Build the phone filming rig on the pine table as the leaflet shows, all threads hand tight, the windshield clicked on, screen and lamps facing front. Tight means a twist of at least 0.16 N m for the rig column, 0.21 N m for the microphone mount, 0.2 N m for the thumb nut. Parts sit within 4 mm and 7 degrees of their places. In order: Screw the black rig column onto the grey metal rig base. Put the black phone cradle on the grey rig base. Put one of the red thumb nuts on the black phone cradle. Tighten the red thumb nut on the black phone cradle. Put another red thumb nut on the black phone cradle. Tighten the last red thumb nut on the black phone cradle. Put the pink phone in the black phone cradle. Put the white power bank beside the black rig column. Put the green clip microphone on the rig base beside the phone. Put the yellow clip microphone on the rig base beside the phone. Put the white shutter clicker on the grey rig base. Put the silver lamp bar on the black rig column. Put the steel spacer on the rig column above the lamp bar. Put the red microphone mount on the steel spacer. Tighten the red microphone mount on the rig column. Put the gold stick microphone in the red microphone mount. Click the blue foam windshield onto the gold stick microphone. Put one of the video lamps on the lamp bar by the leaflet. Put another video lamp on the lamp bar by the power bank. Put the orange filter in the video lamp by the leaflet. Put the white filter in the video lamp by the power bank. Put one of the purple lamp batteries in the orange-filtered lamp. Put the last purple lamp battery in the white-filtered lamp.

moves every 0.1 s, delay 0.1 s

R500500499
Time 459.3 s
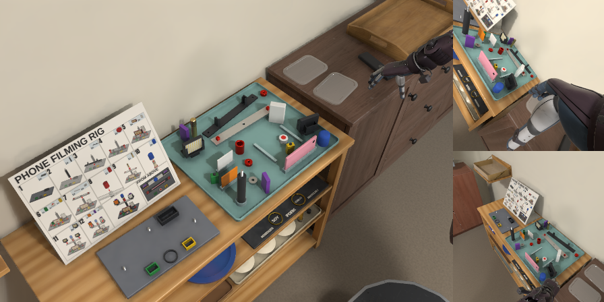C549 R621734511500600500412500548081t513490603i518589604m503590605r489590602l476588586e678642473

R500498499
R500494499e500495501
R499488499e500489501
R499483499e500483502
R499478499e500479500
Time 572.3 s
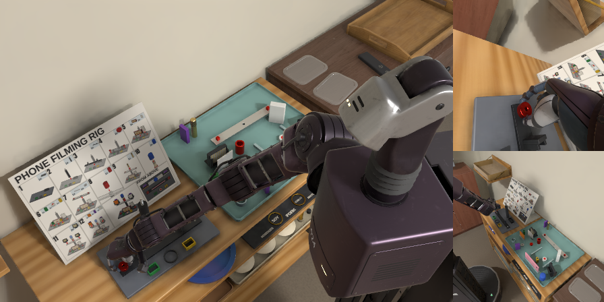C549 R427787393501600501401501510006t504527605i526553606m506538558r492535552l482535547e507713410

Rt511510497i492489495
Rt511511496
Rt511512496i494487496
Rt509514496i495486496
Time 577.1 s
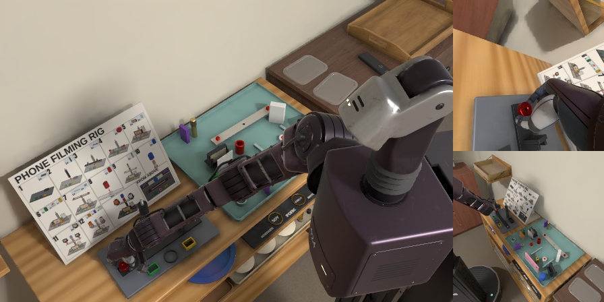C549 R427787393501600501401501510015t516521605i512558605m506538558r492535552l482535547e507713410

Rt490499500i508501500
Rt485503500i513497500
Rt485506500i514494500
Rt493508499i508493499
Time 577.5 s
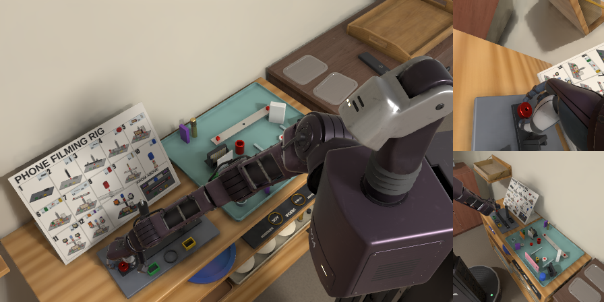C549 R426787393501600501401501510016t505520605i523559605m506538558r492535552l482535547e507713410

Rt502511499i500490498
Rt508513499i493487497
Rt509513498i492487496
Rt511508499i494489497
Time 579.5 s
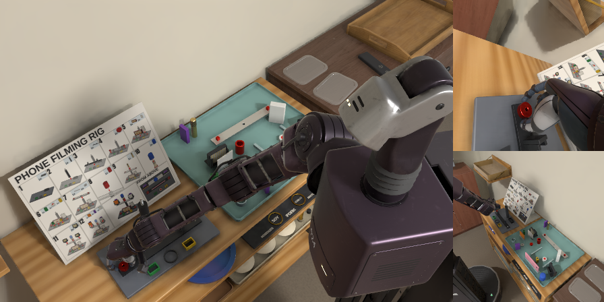C549 R426787393501600501401501510013t502522604i526557605m506538558r492535552l482535547e507713410

Rt506512499i495488498
Rt510514498i493487496
Rt511509499i494489497
Rt511508499i494490497
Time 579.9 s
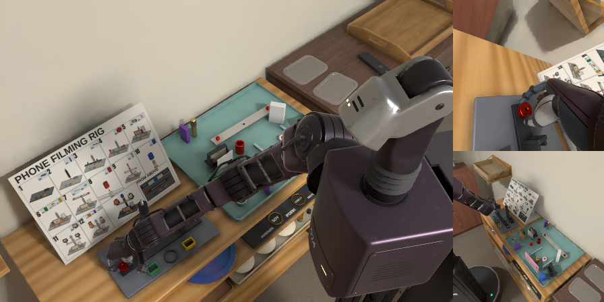C549 R426787393501600501401501510004t502528604i526552605m506538558r492535552l482535547e507713410

Rt511508498i493489496
Rt512509497i493489495
Rt512510496i493489495
Rt512511496i493488495
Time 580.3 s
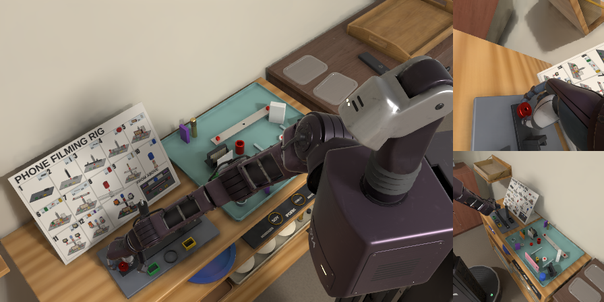C549 R426787393501600501401501510008t505525605i522554605m506538558r492535552l482535547e507713410

Rt511513496
Rt510514496i496487496
hold
Rt505499500i498500500
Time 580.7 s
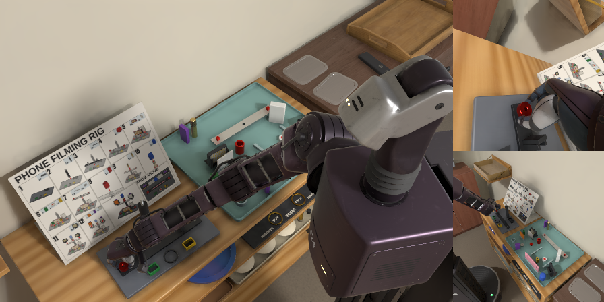C549 R426787393501600501401501510011t513523605i514556605m506538558r492535552l482535547e507713410

Rt504496500i499503500
Rt502496500i499504500
Rt497497500i503503500
Rt489500500i509500500
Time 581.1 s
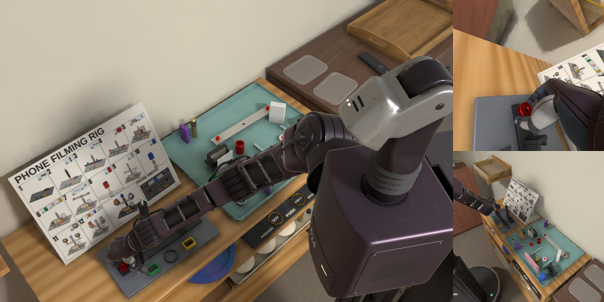C549 R426787393501600501401501510017t517519605i512560605m506538558r492535552l482535547e507713410

Rt484504500i514496500
Rt486506500i513494500
Rt494508499i506492499
Rt503511499i498489498
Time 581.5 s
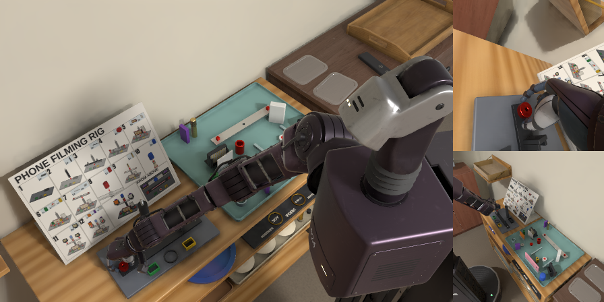C549 R426787393501600501401501510012t500523605i527556605m506538558r492535552l482535547e507713410

Rt509514498i493487497
Rt511509499i493489497
Rt511509499
Rt511509498i494490496
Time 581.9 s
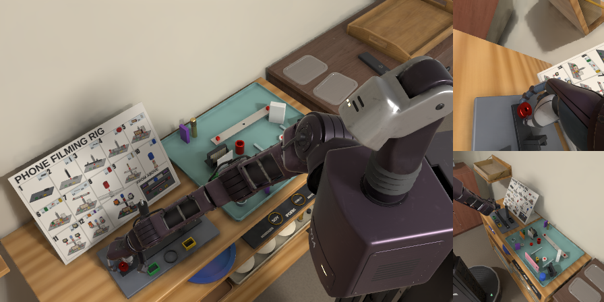C549 R426787393501600501401501510005t503527605i526552605m506538558r492535552l482535547e507713410

Rt511510497i493490496
Rt511510496
Rt512511496i493489495
Rt511513496i494488496
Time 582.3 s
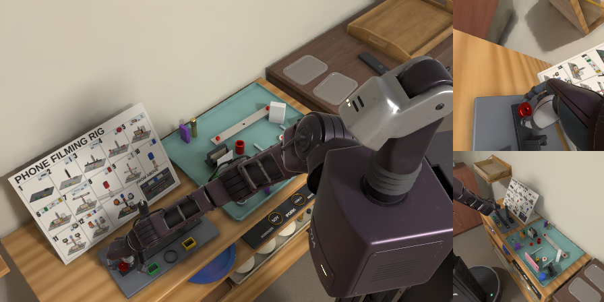C549 R426787393501600501401501510010t507524605i521555606m506538558r492535552l482535547e507713410

Rt510514496i494487496
Rt509515496
Rt504500500i497499500
Rt503498500i499502500
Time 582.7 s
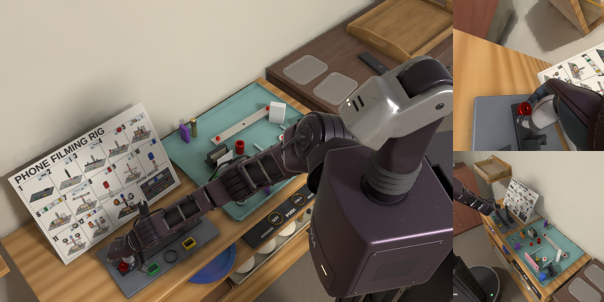C549 R427787393501600501401501510012t515523605i513557605m506538558r492535552l482535547e507713410

Rt502496499i499504499
Rt499497499i501503499
Rt492499500i507501500
Rt486502500i513498500
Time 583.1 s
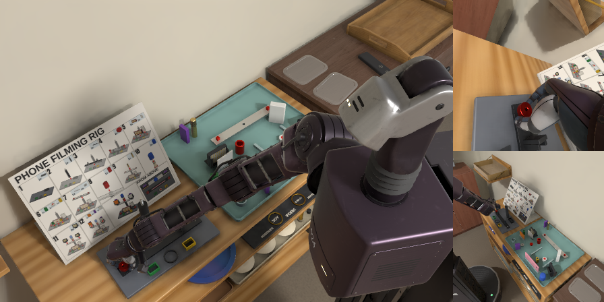C549 R426787393501600501401501510017t515519604i513560605m506538558r492535552l482535547e507713410

Rt485506500i515494500
Rt491507500i509493500
Rt500510500i501491499
Rt507513498i494487497
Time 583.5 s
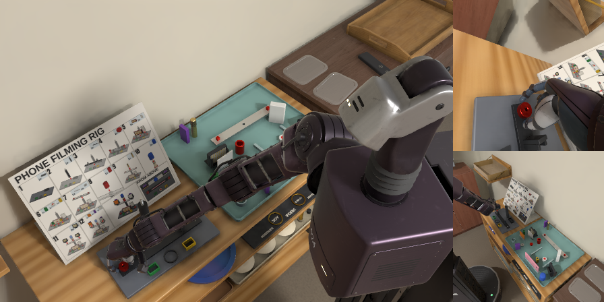C549 R426787393501600501401501510009t500524605i528554605m506538558r492535552l482535547e507713410

Rt509513498i492487496
Rt511509499i494489497
Rt511508498i494490496
Rt511509498i494490496
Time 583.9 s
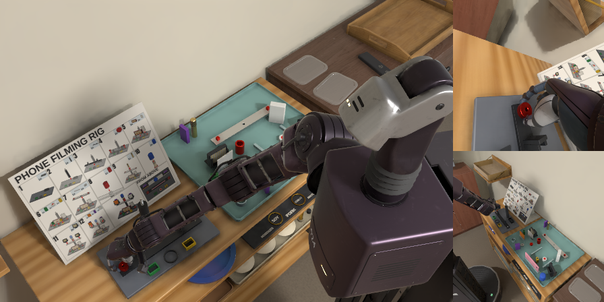C549 R426787393501600501401501510005t503527605i525552605m506538558r492535552l482535547e507713410

Rt511510497i492490496
Rt512511497
Rt512512496i494488496
Ri495487495
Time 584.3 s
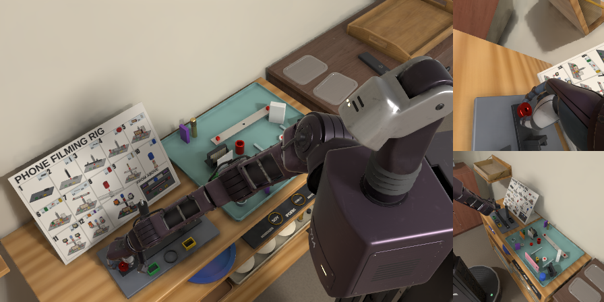C549 R426787393501600501401501510010t508524605i519555606m506538558r492535552l482535547e507713410

Rt509514495
Rt508515495i498486496
Rt504500499i498501500
Rt502496500i498504500
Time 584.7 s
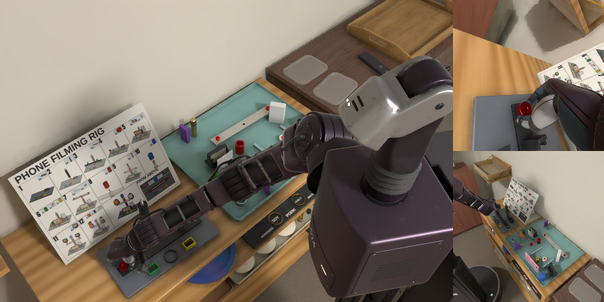C549 R427787393501600501401501510012t515522605i513556605m506538558r492535552l482535547e507713410

Rt500496500i499504500
Rt495498500i505503500
Rt488501500i511499500
Rt485505500i515495500
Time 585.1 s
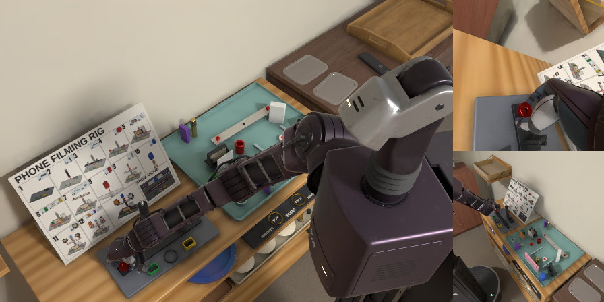C549 R426787393501600501401501510018t513519605i515561605m506538558r492535552l482535547e507713410

Rt488507500i511493500
Rt496508500i504492499
Rt504511499i496489498
Rt509514498i493487496
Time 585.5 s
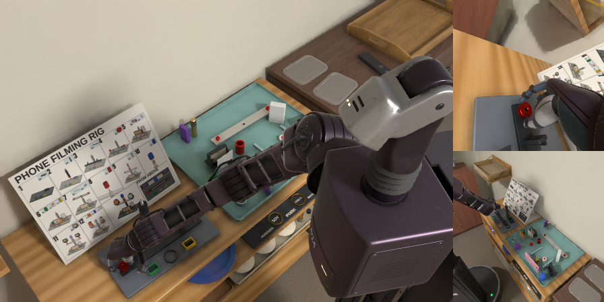C549 R426787393501600501401501510007t501526605i527553605m506538558r492535552l482535547e507713410

Rt511509499
Rt511508498i494490496
hold
R501500499t511509497i493490496
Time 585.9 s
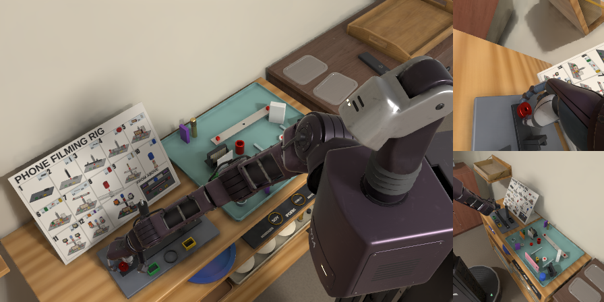C549 R426787393501600501401501510006t504527605i525552605m506538558r492535552l482535547e507713410

Rt511510497i492489496
Rt512511496
Rt511513496i494488496
Rt510514495i496487495
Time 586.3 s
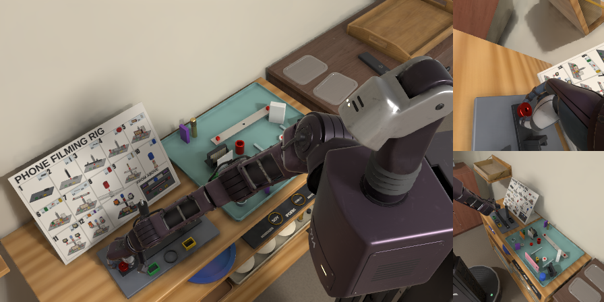C549 R426787393501600501401501510011t509523605i518555606m506538558r492535552l482535547e507713410

Ri497486496
Rt504500500i498500500
Rt502497500i499503500
Rt501496500i499504500
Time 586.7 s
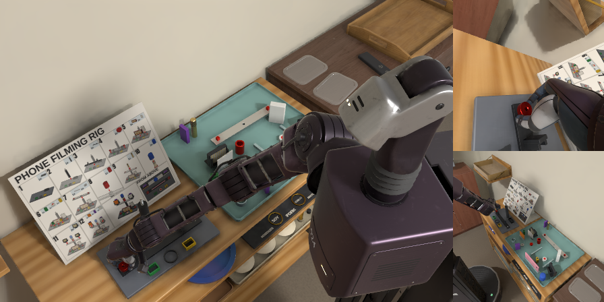C549 R427787393501600501401501510013t516522605i512557606m506538558r492535552l482535547e507713410

Rt497497499i502503499
Rt490499500i508501500
Rt486503500i514497500
Rt486506500i514494500
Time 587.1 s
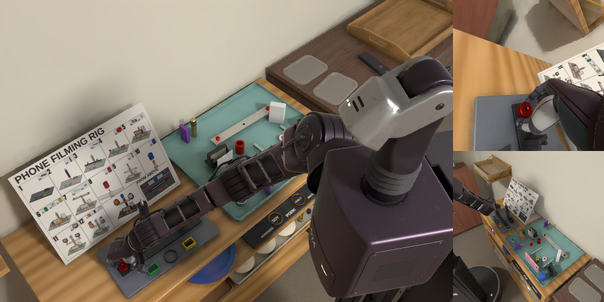C549 R427787393501600501401501510018t510519604i517560605m506538558r492535552l482535547e507713410

Rt492508499i507492499
Rt501511499i499490498
Rt508513499i494487497
Rt510513498i493487496
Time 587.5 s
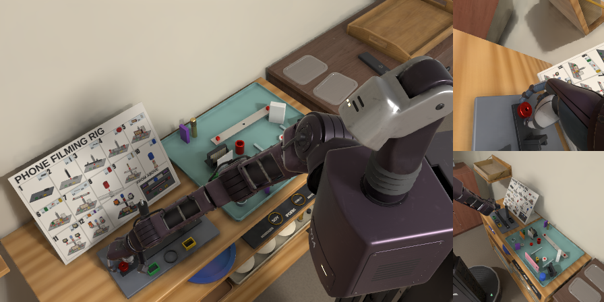C549 R427787393501600501401501510005t501528604i527552605m506538558r492535552l482535547e507713410

Rt511508499i494490497
Ri493490497
Rt512508498i493490496
Rt512509497i493489496
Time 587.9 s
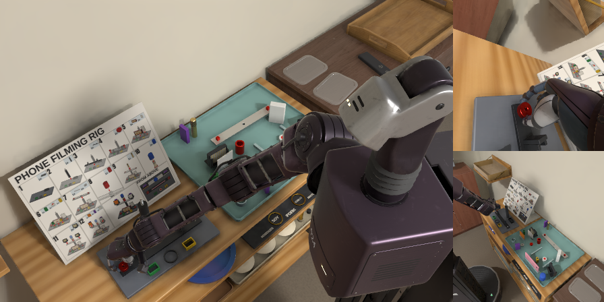C549 R426787393501600501401501510006t504527605i524553605m506538558r492535552l482535547e507713410

Rt512511496i493489495
Rt511512496i493488495
Rt510513496
Rt508514496i497486496
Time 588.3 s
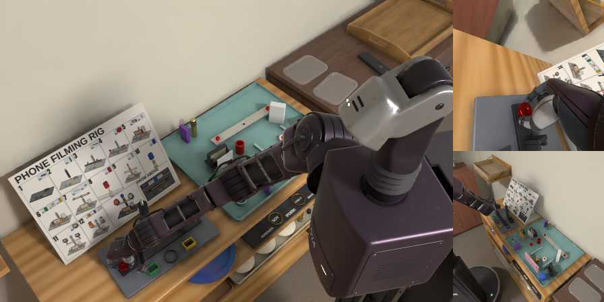C549 R426787393501600501401501510011t511523605i516556605m506538558r492535552l482535547e507713410

Rt506515495
Rt503498499i498502500
Rt502495500i499504500
Rt499496500i500504500
